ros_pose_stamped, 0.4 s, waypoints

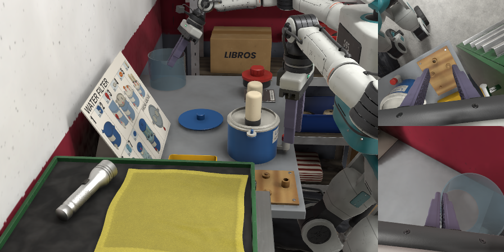R 655 -496 897, 54 17 -82, 30 -95 0, 4. L 317 203 973, 0 0 -100, 43 90 0, 53. Base. Camera 539 1204 1535, 3 -88 -47, -100 -2 -3
right_pose: {position: {x: 0.6553, y: -0.4959, z: 0.8966}, orientation: {x: -0.943, y: -0.147, z: -0.294, w: 0.046}}
right_gripper: {position: 0.0043}
left_pose: {position: {x: 0.3167, y: 0.2026, z: 0.9727}, orientation: {x: -0.223, y: -0.975, z: 0.001, w: 0.000}}
left_gripper: {position: 0.0530}
base: {forward: 0.0000, left: 0.0000, turn_left: 0.000}

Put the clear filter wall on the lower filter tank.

right_pose: {position: {x: 0.5914, y: -0.4045, z: 0.9859}, orientation: {x: -0.887, y: -0.349, z: -0.279, w: 0.112}}
right_gripper: {position: 0.0000}
left_pose: {position: {x: 0.3167, y: 0.2027, z: 0.9730}, orientation: {x: -0.223, y: -0.975, z: 0.001, w: 0.000}}
base: {forward: -0.0001, left: 0.0000, turn_left: 0.000}
